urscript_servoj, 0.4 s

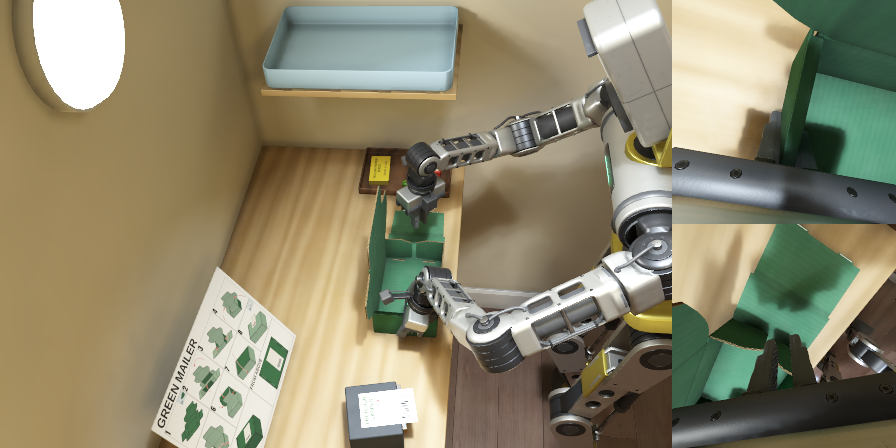R joints 39 22 -39 89 39 -105 85, 481 -161 104, 5 0 -100, -75 -66 -4, 15. L joints 71 25 -109 85 49 -56 78, 502 103 19, 37 -1 -93, -2 -100 0, 9. Torso joints 457. Base. Camera 374 1007 1421, 18 -65 -74, -98 -15 -11
servoj([0.6855, 0.3792, -0.6867, 1.5520, 0.6734, -1.8276, 1.4904]) # right
rq_move(220) # right
servoj([1.2315, 0.4324, -1.8972, 1.4773, 0.8588, -0.9733, 1.3690]) # left
rq_move(234) # left
set_torso([0.457])
set_base([0.000, 0.000, 0.0000])

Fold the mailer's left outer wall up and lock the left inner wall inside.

servoj([0.7112, 0.5671, -0.7803, 1.5117, 0.7867, -1.6763, 0.7981]) # right
rq_move(255) # right
servoj([1.2311, 0.4892, -1.9034, 1.4915, 0.8605, -0.9416, 1.3392]) # left
rq_move(255) # left
